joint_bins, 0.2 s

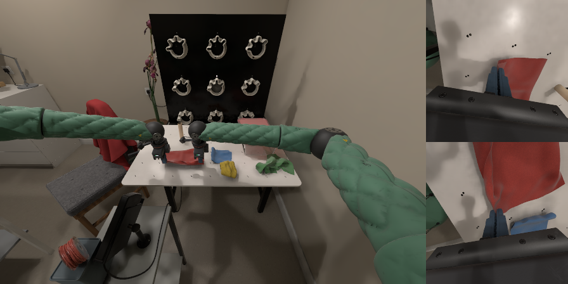R joints 79 19 -92 97 -108 84 -14, 761 94 58, 13 0 -99, 99 4 13, 2. L joints 101 51 -121 109 -98 63 151, 755 291 53, 13 0 -99, 99 3 13, 2. Torso joints 643. Base. Head 2 36. Camera 152 7 636, 80 3 -60, 4 -100 0

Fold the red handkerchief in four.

125 129 125 134 123 126 134 0 125 131 127 135 120 126 134 6 129 128 128 128 128 128
